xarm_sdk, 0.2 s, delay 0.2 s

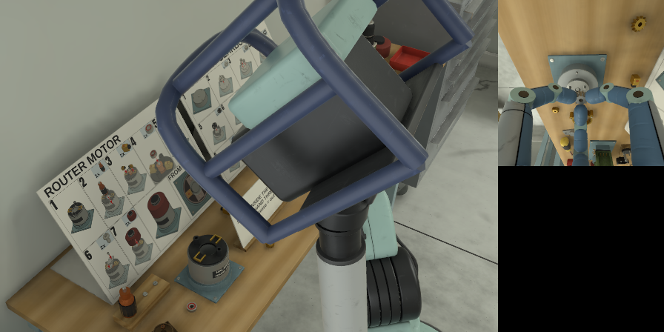R 344 -517 85, -2 -16 -99, 85 -52 6, 14, tips 0 -15 132, 13 8 132, -14 7 132. Base. Camera -175 620 1086, 40 -64 -66, -85 -53 0
arm.set_servo_cartesian([343.6, -517.4, 84.6, 176.4, 8.4, 57.7])
arm.set_gripper_position(86)
arm.move_thumb(0.0, -15.0, 132.3)
arm.move_index(13.2, 7.5, 132.3)
arm.move_middle(-13.5, 7.3, 132.4)
base.move(0.0, 0.0, 0.0)

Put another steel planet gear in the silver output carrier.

arm.set_servo_cartesian([347.7, -530.7, 64.2, 175.9, 8.6, 56.7])
arm.set_gripper_position(0)
arm.move_thumb(0.0, -11.5, 130.2)
arm.move_index(6.2, 3.5, 127.4)
arm.move_middle(-5.1, 4.3, 126.9)
base.move(0.1, 0.0, 0.0)
